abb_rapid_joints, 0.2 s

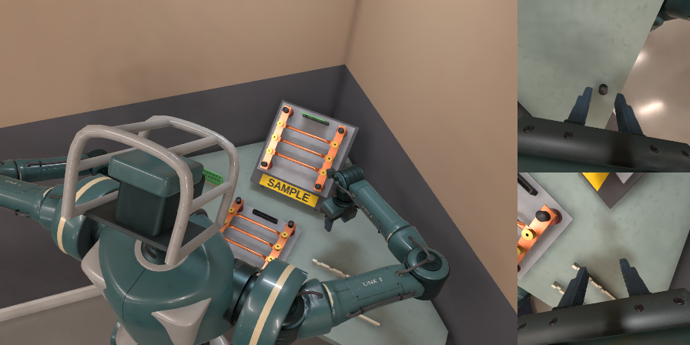R joints 85 48 -96 100 -95 81 -8, 469 -223 123, 1 1 -100, 86 -50 0, 50. L joints 89 104 -119 131 69 -68 -53, 239 408 64, 1 0 -100, -99 -10 -1, 36. Torso joints 485. Base. Camera -228 -315 1178, 56 28 -78, 47 -88 2
T_ROB_R: MoveAbsJ [84.8,48.0,-95.7,99.7,-95.2,80.7,-7.5], vmax, fine, tool0;
T_ROB_R: g_MoveTo 50.0;
T_ROB_L: MoveAbsJ [89.2,103.8,-119.1,130.9,69.3,-67.6,-53.0], vmax, fine, tool0;
T_ROB_L: g_MoveTo 36.2;
Set_torso [485.3];
Set_base [0.0,0.0,0.0];

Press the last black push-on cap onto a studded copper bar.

T_ROB_L: MoveAbsJ [88.4,104.6,-119.1,129.5,69.1,-66.5,-55.0], vmax, fine, tool0;
Set_base [-0.1,0.0,0.0];
